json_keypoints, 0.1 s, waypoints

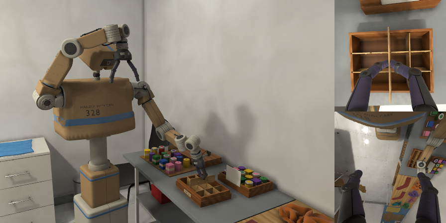R 239 57 649, 14 0 -99, 0 100 0, 126, tips 0 -74 146, 0 74 147. L 440 434 93, 2 36 -93, 99 -16 -4, 0, tips 0 5 145, 0 -8 145. Base. Camera 1473 -618 781, -78 59 -21, 61 80 1
{"right": {"points": [222.5, 57.2, 767.6, 238.9, -15.7, 648.6, 238.9, 130.4, 648.8], "thumb": [0.0, -74.4, 146.1], "index": [0.0, 73.6, 146.7]}, "left": {"points": [437.3, 390.9, 205.4, 450.1, 432.1, 93.0, 430.4, 435.3, 93.7], "thumb": [0.0, 4.6, 144.7], "index": [0.0, -8.0, 145.5]}, "base": [0.0, 0.0, 0.000]}

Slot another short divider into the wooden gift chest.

{"right": {"points": [221.9, 57.4, 767.8, 238.4, -15.5, 648.8, 238.3, 130.6, 649.0]}, "left": {"points": [436.4, 386.5, 193.6, 450.1, 432.1, 83.0, 430.4, 435.3, 83.7], "thumb": [0.0, -21.5, 127.7], "index": [0.0, 31.9, 115.6]}, "base": [0.4, 0.1, 0.001]}
